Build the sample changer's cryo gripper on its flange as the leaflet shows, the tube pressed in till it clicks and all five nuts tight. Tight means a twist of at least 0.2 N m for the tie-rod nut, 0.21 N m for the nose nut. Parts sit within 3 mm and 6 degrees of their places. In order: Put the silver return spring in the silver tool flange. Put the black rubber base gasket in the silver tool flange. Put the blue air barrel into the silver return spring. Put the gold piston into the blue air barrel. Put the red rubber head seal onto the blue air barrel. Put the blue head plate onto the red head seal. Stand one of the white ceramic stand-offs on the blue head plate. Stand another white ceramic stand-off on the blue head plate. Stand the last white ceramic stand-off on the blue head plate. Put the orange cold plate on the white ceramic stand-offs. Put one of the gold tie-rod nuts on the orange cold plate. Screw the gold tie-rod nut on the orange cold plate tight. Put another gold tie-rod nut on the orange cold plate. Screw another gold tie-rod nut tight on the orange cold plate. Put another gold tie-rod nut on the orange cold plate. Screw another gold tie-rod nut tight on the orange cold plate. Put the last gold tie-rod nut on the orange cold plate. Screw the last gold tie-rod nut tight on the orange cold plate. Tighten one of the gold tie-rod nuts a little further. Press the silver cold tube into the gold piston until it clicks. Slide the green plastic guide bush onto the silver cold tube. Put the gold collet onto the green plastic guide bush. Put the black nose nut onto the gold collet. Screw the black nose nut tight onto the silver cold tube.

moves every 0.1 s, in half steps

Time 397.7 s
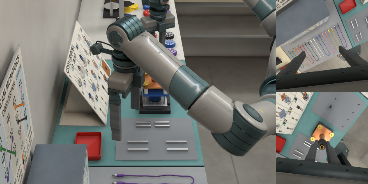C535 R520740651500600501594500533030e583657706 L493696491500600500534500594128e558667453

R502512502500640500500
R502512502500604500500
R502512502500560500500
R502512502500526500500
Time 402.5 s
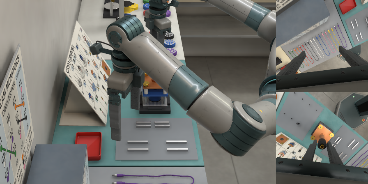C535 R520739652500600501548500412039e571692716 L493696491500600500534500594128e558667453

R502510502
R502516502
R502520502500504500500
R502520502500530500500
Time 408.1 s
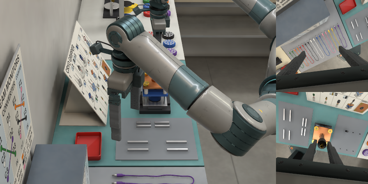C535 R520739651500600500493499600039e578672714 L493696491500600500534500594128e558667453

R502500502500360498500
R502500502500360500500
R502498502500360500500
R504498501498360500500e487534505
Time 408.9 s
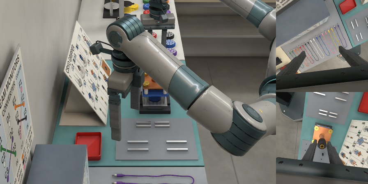C535 R520739651500600500400500491039e574683716 L493696491500600500534500594128e559667453

R504498501500360500500
R504498501500360500500
R504498501500360500500
R502500502500360500500
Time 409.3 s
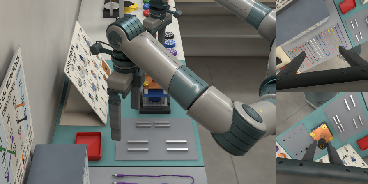C535 R520739651500600500445500417039e573687716 L493696491500600500534500594128e558667453

R502500502502360500500
R502498502500360500500e486522493
R502498500500360500500
R502498502500384500500
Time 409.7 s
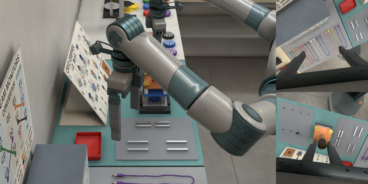C535 R520739652500600500521500402039e572691716 L493696491500600500534500594128e558667453

R502500502500426500500
hold
hold
hold
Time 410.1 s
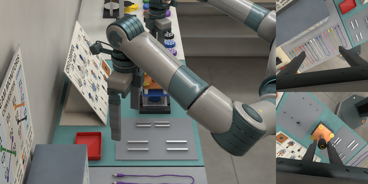C535 R520739652500600500551500414039e571693716 L493696491500600500534500594128e558667453

hold
R504504501500500500480e500494498
R504510501e504488501
R502514502e504484499
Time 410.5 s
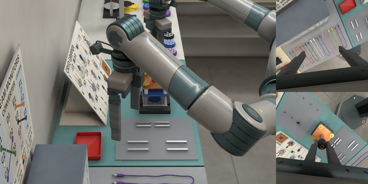C535 R520740651500600501551500414030e571692716 L493696491500600500534500594128e558667453

R502518502500506500500e504488501
R502518502500530500500e502492500
R502520502500562500500e502494500
R502520502500598500500e504492501
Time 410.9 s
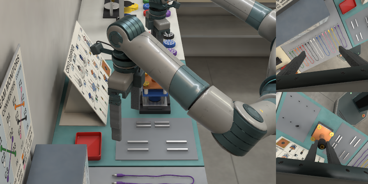C535 R520740651500600500533500406030e572689716 L493696491500600500534500594128e558667453

R502520502500622500500e504488499
R502520502500636500500e504488499
R502520502500642500500e506484499
R502520502500644500500e506482499
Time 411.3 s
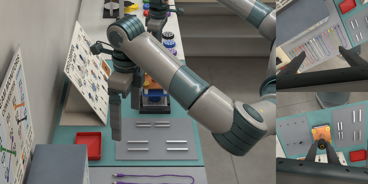C535 R520740651500600500460500408030e574685716 L493696491500600500534500594128e558667453

R502520502500646500500
R502520502500646500500
R502520502500646500500
R503520503500646500500e507478496
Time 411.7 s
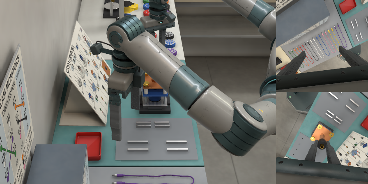C535 R520740651500600500406500467030e575680715 L493696491500600500534500594128e558667453

R503520503500644500500e507474494
R503520503500644500500e505484497
R503520503500642500500e503490497
R503520503500642500500
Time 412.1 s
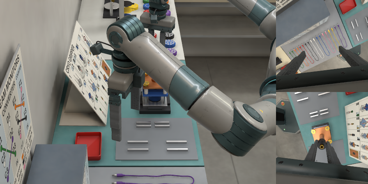C535 R519740651500600500411500545030e577676714 L493696491500600500534500594128e558667453

R504520501500642500500
R504520501500644500500
R504520501500644500500e506472490
R504520501500646500500e508470488
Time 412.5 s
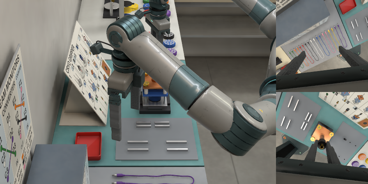C535 R519740651500600500461500592030e578671713 L493696491500600500534500594128e558667453

R504520501500646500500e507468486
R504520501500646500500e507468484
R504520501500646500500e506468482
R504520501500644500500e506466480
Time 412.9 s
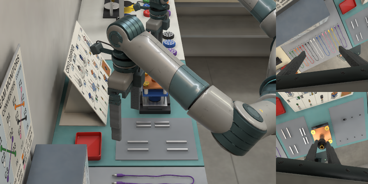C535 R519740651499600500549500587030e580664711 L493696491500600500534500594128e558667453

R504520501500646500500e507464478
R504520501500646500500e507464476
R504520501500646500500e506462472
R504520501500646500500e506462470
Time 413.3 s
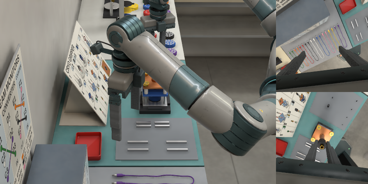C535 R519740651499600501597500525030e583657707 L493696491500600500534500594128e558667453

R504520501500642500500e505462466
R504520501500608500500e502474473
Re499488484
hold
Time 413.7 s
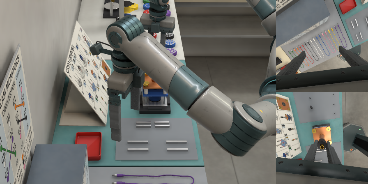C535 R519741651500600501596501472032e584652702 L493696491500600500534500594128e558667453

R502514502498514500500
hold
hold
hold
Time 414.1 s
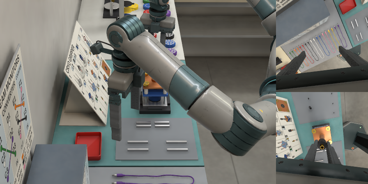C535 R519741651500600501595501469031e584651702 L493696491500600500534500594128e558667453

R504520501
R504524501
hold
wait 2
R505524503500500498510
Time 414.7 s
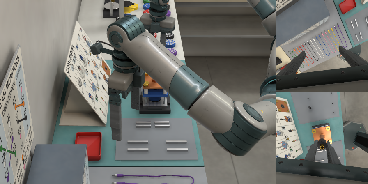C535 R519741651499600501595501468031e584651702 L493696491500600500534500594128e558667453

hold
R500512502
hold
R504488499
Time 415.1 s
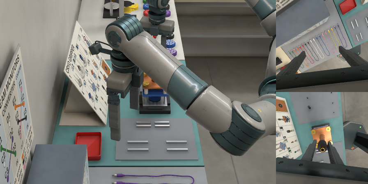C535 R519744652501600501595500469041e583653703 L493696491500600500534500594128e558667453

R504476499
R502460502
R502442502
R509432502
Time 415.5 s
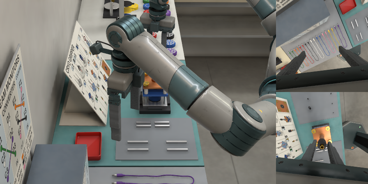C535 R520739651500600501595500468041e585651702 L493696491500600500534500594128e558667453

R519430502
R541440501
R568454502
R588468501
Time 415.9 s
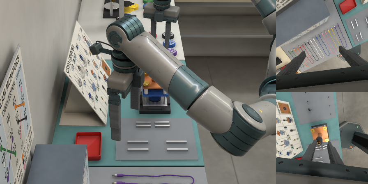C535 R525729652500600501595500468041e591646703 L493696491500600500534500594128e558667453

R599476503
R593482502
R574486502
R549492502
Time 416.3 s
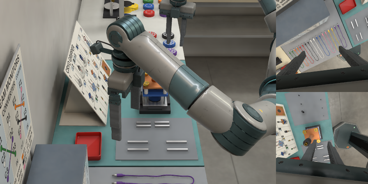C535 R538726652500600501595501468041e601642708 L493696491500600500534500594128e558667453

hold
hold
hold
R504498501
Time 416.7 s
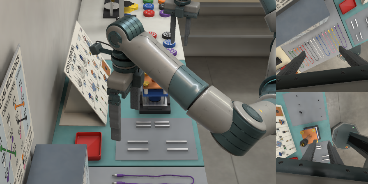C535 R542725652500600501595500468041e603642709 L493696491500600500534500594128e558667453

hold
hold
hold
hold
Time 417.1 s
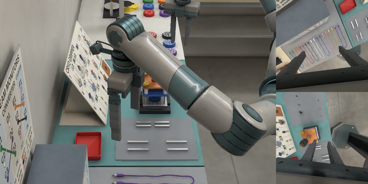C535 R542725652500600501595500468041e603642709 L493696491500600500534500594128e558667453

hold
hold
hold
hold
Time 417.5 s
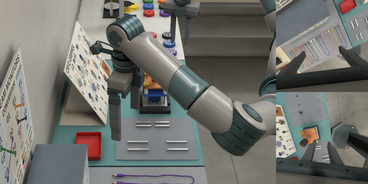C535 R542725652500600501595500468041e603642709 L493696491500600500534500594128e558667453

done
